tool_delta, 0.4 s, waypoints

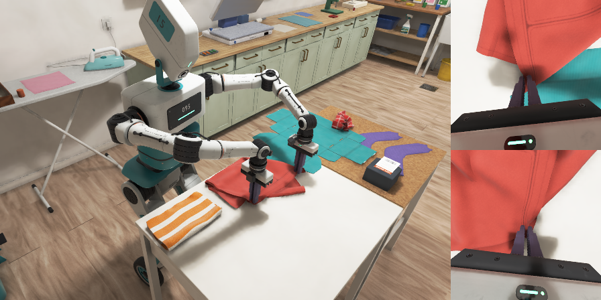R 149 935 944, 0 100 0, 70 0 -72, 8. L 372 931 1139, 1 100 -1, -70 1 72, 9. Base. Camera 1099, 2 59 81, 100 -3 0

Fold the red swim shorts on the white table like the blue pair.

R500497504501499500501 L499504506499500500501 B500500500
